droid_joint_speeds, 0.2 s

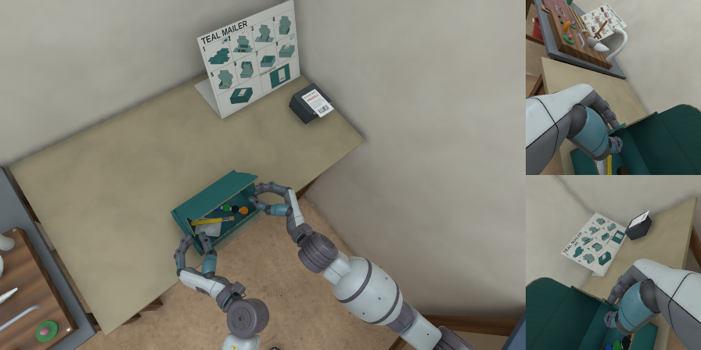R joints 2 24 -9 113 -16 -38 131, 653 -278 117, 82 50 -28, 46 -86 -20, 17, tips 22 40 153, 30 77 154, 6 77 154. L joints 22 13 -50 106 -43 -68 156, 649 -56 115, 81 -50 -29, -45 -86 22, 17, tips 22 -39 153, 30 -77 154, 6 -76 154. Torso joints 553. Base. Camera 487 8 950, 22 -37 -90, -62 -76 16

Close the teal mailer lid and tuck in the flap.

[-0.24, -0.03, 0.11, 0.18, -0.26, 0.17, -0.04, 0.86, 0.000, 0.000, 0.000, 0.000, 0.000, 0.000, 0.000, 0.000, 0.000, -0.08, 0.12, -0.13, 0.19, -0.26, -0.10, -0.08, 0.86, 0.000, 0.000, 0.000, 0.000, 0.000, 0.000, 0.000, 0.000, 0.000, -0.002, 0.000, 0.000, 0.00]
